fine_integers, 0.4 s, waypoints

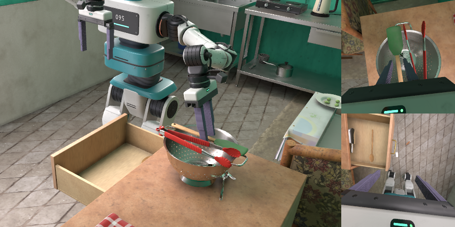R 367 64 1117, 0 0 -100, 0 -100 0, 128. L 465 628 1000, 0 28 -96, 100 0 0, 38. Camera 1371 1025 1597, -76 -45 -47, -54 84 7
36705,6419,111696,-31402,-4,-4,12800,46490,62814,99995,-20659,-20701,-2981,3788

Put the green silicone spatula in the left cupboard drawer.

36704,6399,111709,-31403,-2,-9,12800,46541,62900,99543,-20682,-20672,-2921,0
